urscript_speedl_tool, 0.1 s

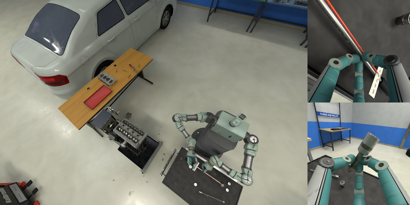R 242 1382 67, -12 0 -99, -90 43 11, 3, tips 0 -16 145, 4 4 146, -5 4 146. L 418 1648 51, -30 89 -34, -56 -45 -69, 5, tips 0 16 144, 3 -4 145, -10 -5 144. Base. Camera 2515, -7 87 49, 100 9 0

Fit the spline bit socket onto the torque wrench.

speedl(in_tool([0.000, 0.000, 0.000, 0.00, 0.00, 0.00]), a=5) # right
rq_move(182) # right
set_thumb([0.000, 0.000, 0.000]) # right
set_index([0.000, 0.000, 0.000]) # right
set_middle([0.000, 0.000, 0.000]) # right
speedl(in_tool([-0.005, -0.006, 0.004, 0.72, 0.01, 0.06]), a=5) # left
rq_move(255) # left
set_thumb([0.000, 0.000, 0.000]) # left
set_index([-0.012, 0.006, -0.009]) # left
set_middle([0.013, 0.007, -0.006]) # left
set_base([0.000, 0.000, 0.00])
